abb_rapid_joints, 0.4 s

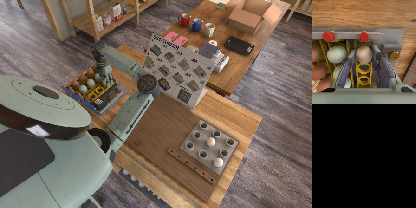R joints -4 109 -89 94 -71 90 86, 541 421 60, 0 0 -100, 21 -98 0, 40. Torso joints 618. Base. Camera 144 -388 985, 44 41 -80, 73 -68 4
MoveAbsJ [-4.0,109.3,-88.7,94.4,-70.8,89.7,86.4], vmax, fine, tool0;
g_MoveTo 40.5;
Set_torso [617.6];
Set_base [0.0,0.0,0.0];

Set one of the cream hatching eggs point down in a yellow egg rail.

MoveAbsJ [-4.0,109.2,-88.7,94.5,-70.9,89.6,86.5], vmax, fine, tool0;
g_MoveTo 55.5;
Set_base [-0.1,-0.1,0.0];
